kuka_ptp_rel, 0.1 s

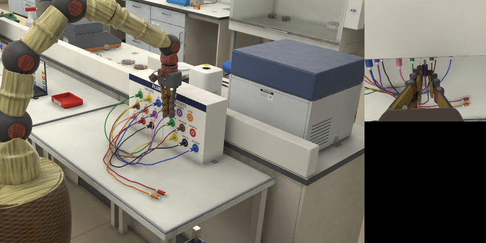R joints 9 13 23 83 0 58 -10, 637 -96 192, 4 0 -100, 1 -100 0, 12. Torso joints 131. Base. Camera -498 -1369 889, 63 67 -39, 74 -67 4

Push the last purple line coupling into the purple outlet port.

PTP_REL {A1 0.04, A2 -0.14, A3 0.05, A4 0.13, A5 0.02, A6 -0.12, A7 -0.27}
GRIP(0.0)
